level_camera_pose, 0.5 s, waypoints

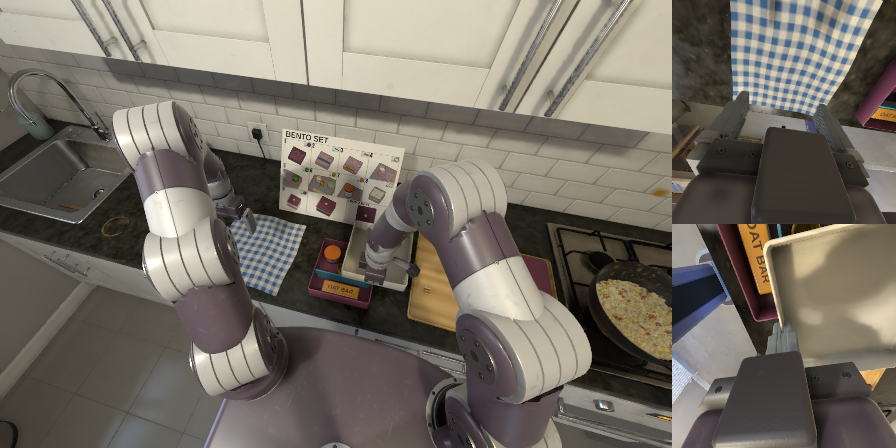R 108 719 324, 1 100 0, 26 0 97, 2. L -298 661 470, 0 100 0, 97 0 -25, 94. Base. Camera 828, 0 81 58, 100 0 0
R527680331501600500526500597002 L425665368500600500597500475094 B500500500

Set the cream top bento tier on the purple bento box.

R508680334500600501525499597000 L425665367500600500597500475094
